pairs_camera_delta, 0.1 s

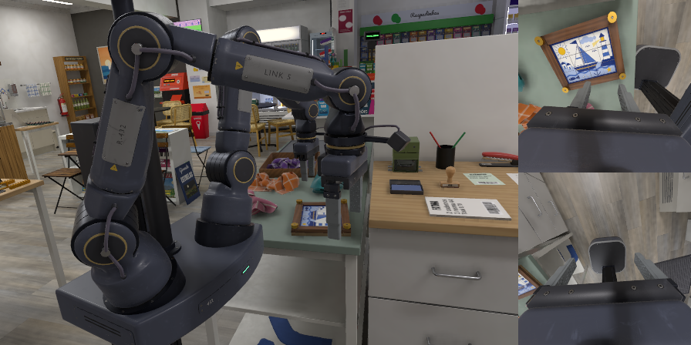R 154 80 638, 7 96 28, -50 28 -82, 110. L 169 8 1244, 8 96 28, -50 29 -82, 50. Base. Camera 576, -8 -96 -28

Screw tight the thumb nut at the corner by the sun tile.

R: position x=+0 y=+0 z=+0 rotation rx=+0.0 ry=+0.0 rz=-0.1 | L: position x=-1 y=-1 z=+0 rotation rx=+0.0 ry=-0.5 rz=-0.1 | base forward=+0 left=+0 turn_left=+0.0
